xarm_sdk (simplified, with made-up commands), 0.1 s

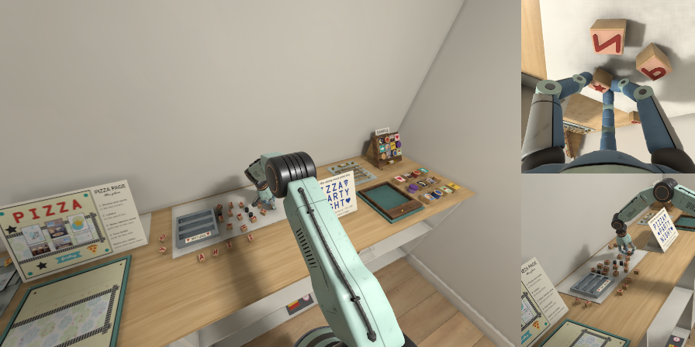R 618 -119 32, 1 -35 -94, 100 1 1, 20, tips 0 -34 147, 8 5 147, -8 5 147. Base. Camera 49 177 736, 73 -30 -62, -38 -93 0
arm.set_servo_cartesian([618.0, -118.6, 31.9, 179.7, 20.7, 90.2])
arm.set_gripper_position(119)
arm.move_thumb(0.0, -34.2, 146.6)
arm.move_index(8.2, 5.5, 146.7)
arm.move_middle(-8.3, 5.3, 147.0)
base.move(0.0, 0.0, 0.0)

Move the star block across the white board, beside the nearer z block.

arm.set_servo_cartesian([617.9, -118.7, 32.2, 179.7, 20.7, 90.3])
arm.set_gripper_position(139)
arm.move_thumb(0.0, -45.2, 146.6)
arm.move_index(10.2, 6.5, 146.7)
arm.move_middle(-10.3, 6.3, 147.0)
